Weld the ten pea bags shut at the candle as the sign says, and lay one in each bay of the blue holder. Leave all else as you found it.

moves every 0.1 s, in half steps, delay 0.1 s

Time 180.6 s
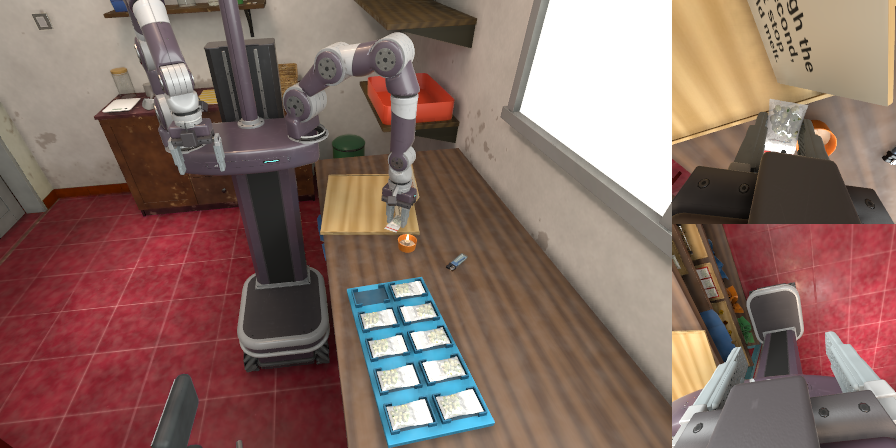C538 R410622465500600500401500488094e383520510 L546688486500600500584500445038e535562492

hold
hold
hold
hold
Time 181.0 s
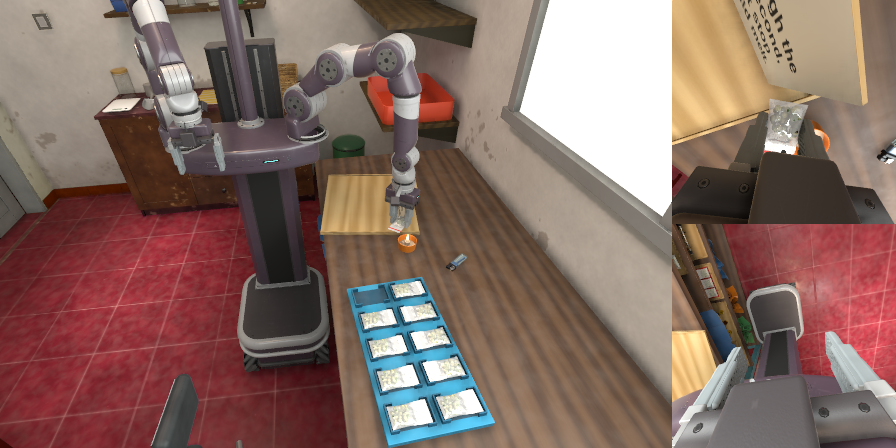C538 R410622465500600500401500488094e383520510 L547688486500600500583500445038e536562491

hold
L498498502
hold
L498498502
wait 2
Re495514509 L509498491500502500500
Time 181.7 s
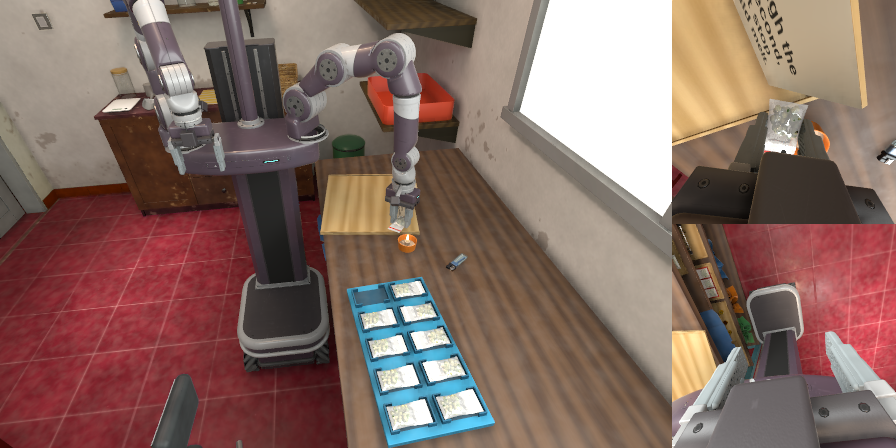C538 R410622465500600500401500488094e383520510 L547688486500600500583500445038e536562492

L522498481
L524498481
L520496486
L519500488
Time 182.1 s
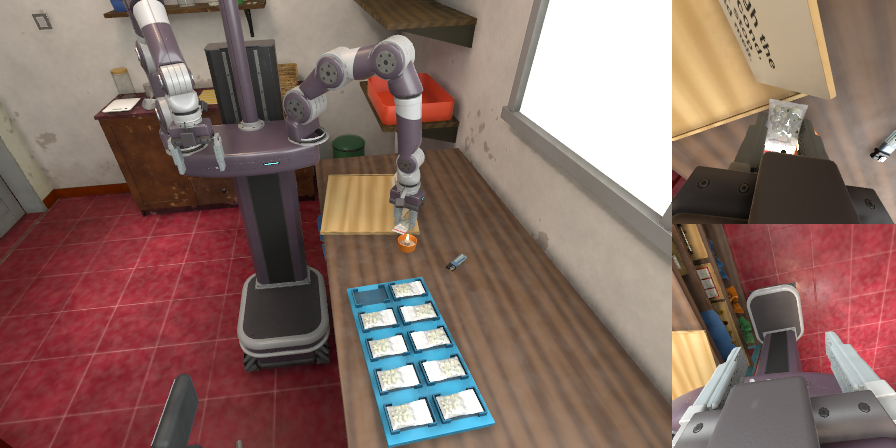C538 R410622465500600499401500488094e382522511 L551688483500600500583500444038e536563491

L519498488
L519498488
L519498488
L517498488
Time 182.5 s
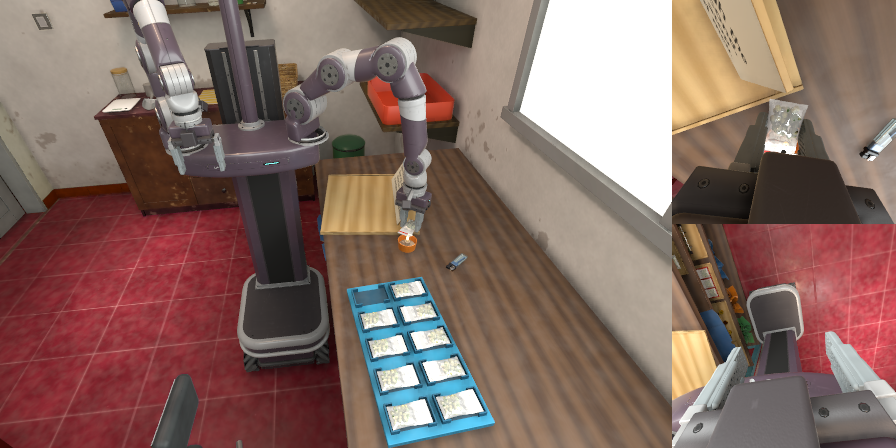C538 R410622465500600500401500488094e382522511 L555688480500600500583500444038e536564490

L519496488
L517498488
L519498488
L519498488
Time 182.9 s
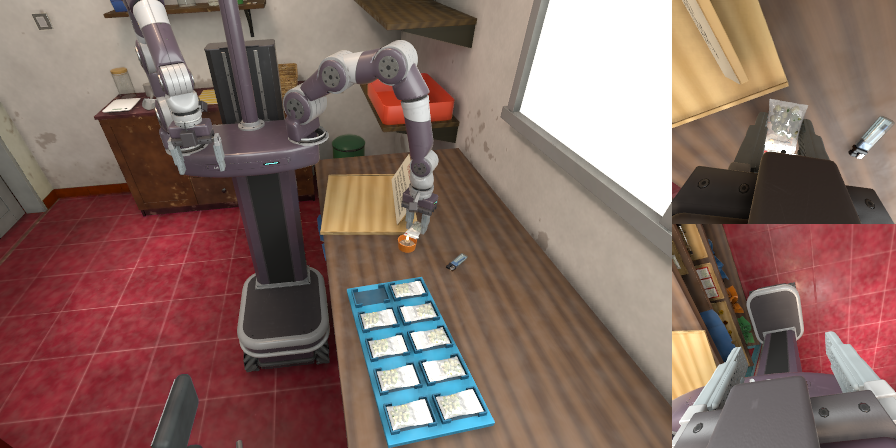C538 R410622465500600500401500488094e382522511 L560688478500600500583500444038e537566490

L518496486
L509496477500506500500
L500494462500512500500
L481496444500520500500
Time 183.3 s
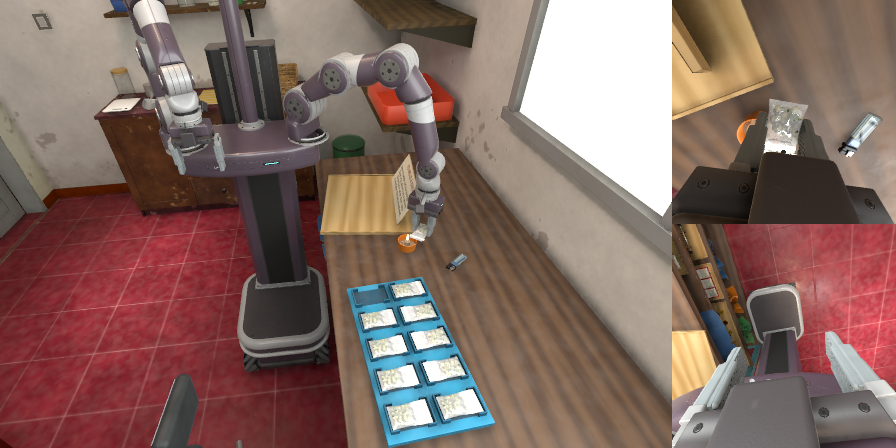C538 R410622465500600500401500488094e382522511 L563688474500600500582500443038e537567488

L464498430498526500500
L446498420498530500500
L437498413498534500500
L432498413500534500500
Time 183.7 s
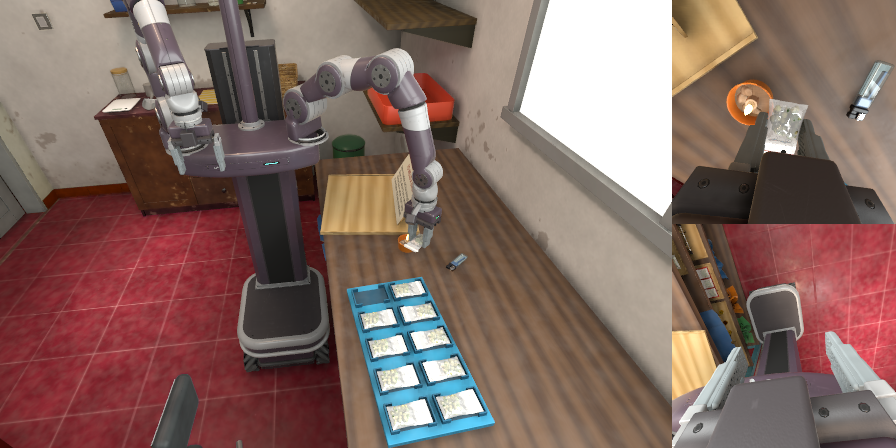C538 R410622465500600500401500488094e382522511 L557688460500600500571500429038e532568479

L430498414498534500500
L428498414498536500500
L428496416498536502500
L426498416500536502500
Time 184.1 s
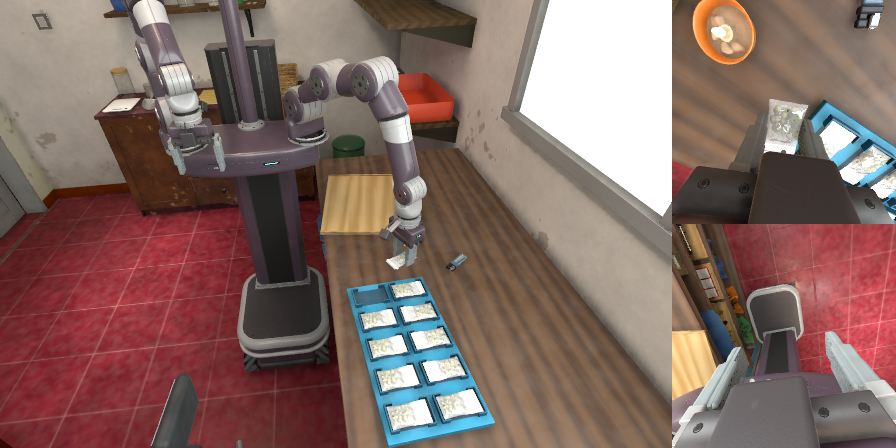C538 R410622465500600500401500488094e382522511 L543688442501600500551500414038e521569467

L426498418498534500500
L433500425498532500500
L442504438498526500500
L456508455498520502500
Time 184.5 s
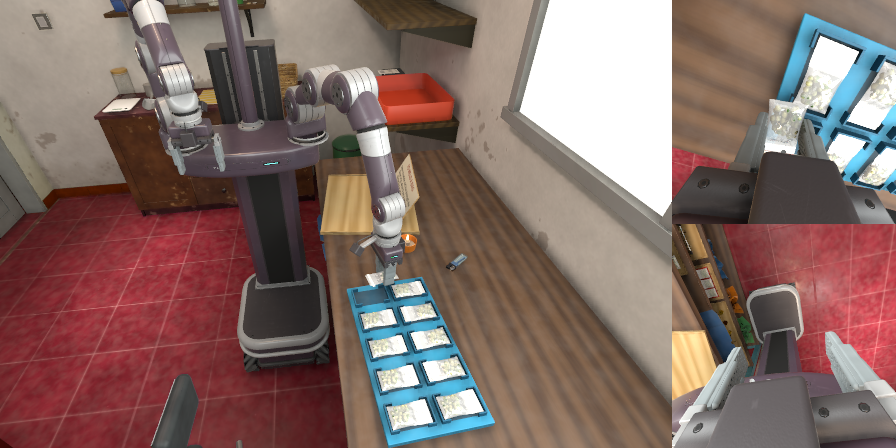C538 R410622464500600500401500488094e382522511 L528688425501600501528500404038e510572458

L472510471498514500500
L486508485
hold
hold
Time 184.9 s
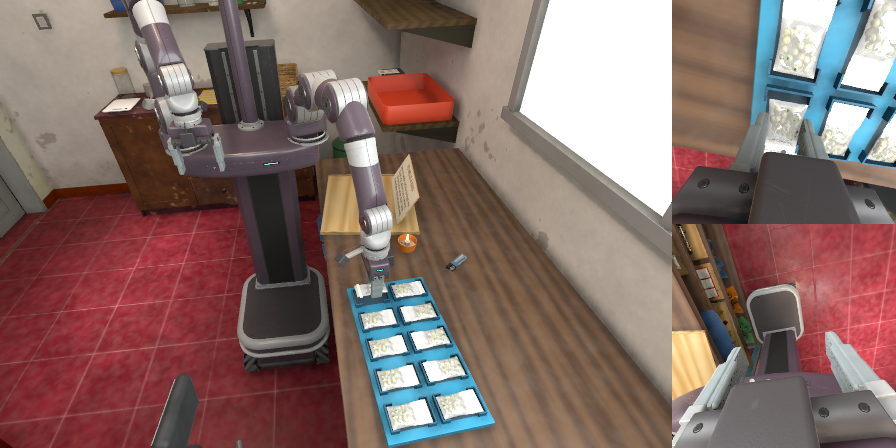C538 R410622465500600500401500488094e382522511 L522691418501600500518500402038e505576454

hold
hold
L498512502
L498524502
L500528502
